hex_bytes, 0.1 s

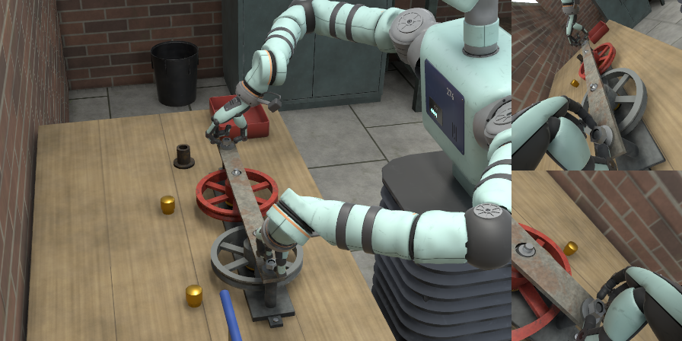R -61 869 1486, 1 100 1, -99 1 -16, 15, tips 14 20 90, 14 60 91, 6 36 59. L 30 869 1050, 1 100 -1, 47 -1 -88, 16, tips 14 -21 90, 14 -60 92, 6 -38 53. Base. Camera 970, 0 53 85, 100 0 0

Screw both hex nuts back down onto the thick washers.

7F880380881D7F75B0CD68008008008008008008008008008008008007EF7FB5B3D0680080080080480E7F4800810805800800800
